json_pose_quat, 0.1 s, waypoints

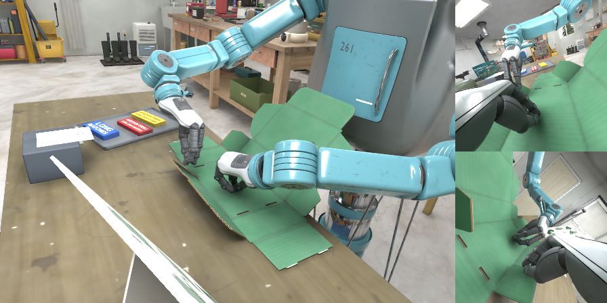R 530 -65 55, 9 25 -96, -19 95 23, 0, tips 14 43 123, 22 51 126, 4 49 125. L 462 24 19, -22 -41 -89, -53 81 -24, 0, tips 14 -42 122, 22 -50 125, 4 -47 122. Base. Camera 777 515 404, -45 -76 -46, -87 48 6
{"right": {"position": [0.530, -0.065, 0.055], "rotation": [0.058, -0.089, 0.987, 0.121], "gripper": 0.000, "thumb": [0.014, 0.043, 0.123], "index": [0.022, 0.051, 0.126], "middle": [0.004, 0.049, 0.125]}, "left": {"position": [0.462, 0.024, 0.019], "rotation": [0.164, 0.251, -0.938, 0.173], "gripper": 0.000, "thumb": [0.014, -0.042, 0.122], "index": [0.022, -0.050, 0.125], "middle": [0.004, -0.047, 0.122]}, "base": [0.000, 0.000, 0.000]}

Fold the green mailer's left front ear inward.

{"right": {"position": [0.531, -0.065, 0.054], "rotation": [0.057, -0.082, 0.987, 0.125], "thumb": [0.015, 0.045, 0.123], "index": [0.022, 0.049, 0.125], "middle": [0.003, 0.049, 0.125]}, "left": {"position": [0.462, 0.027, 0.008], "rotation": [0.169, 0.254, -0.938, 0.167], "index": [0.022, -0.049, 0.125], "middle": [0.003, -0.050, 0.125]}}
